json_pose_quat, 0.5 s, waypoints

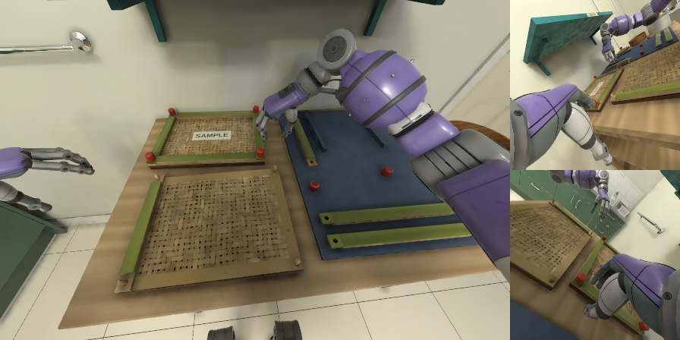R 573 -96 82, 6 4 -100, 0 100 4, 40, tips 15 19 125, 24 75 125, 6 74 125, -10 40 66. L 426 376 88, 22 -26 -94, -62 71 -34, 92, tips 15 7 125, 21 -100 126, 4 -100 125, -12 -101 122. Base. Head -5 50. Camera 189 -7 387, 64 -6 -77, -9 -100 0
{"right": {"position": [0.573, -0.096, 0.082], "rotation": [0.032, 0.000, 0.999, 0.018], "gripper": 0.040, "thumb": [0.015, 0.019, 0.125], "index": [0.024, 0.075, 0.125], "middle": [0.006, 0.074, 0.125], "ring": [-0.010, 0.040, 0.066]}, "left": {"position": [0.426, 0.376, 0.088], "rotation": [0.061, -0.346, 0.922, -0.162], "gripper": 0.092, "thumb": [0.015, 0.007, 0.125], "index": [0.021, -0.100, 0.126], "middle": [0.004, -0.100, 0.125], "ring": [-0.012, -0.101, 0.122]}, "base": [0.000, 0.000, 0.000], "head": [-0.086, 0.871]}

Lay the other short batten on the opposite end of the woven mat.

{"right": {"position": [0.631, -0.199, 0.056], "rotation": [0.082, 0.003, 0.997, 0.012], "gripper": 0.041}, "left": {"middle": [0.004, -0.101, 0.125]}, "head": [-0.085, 0.871]}
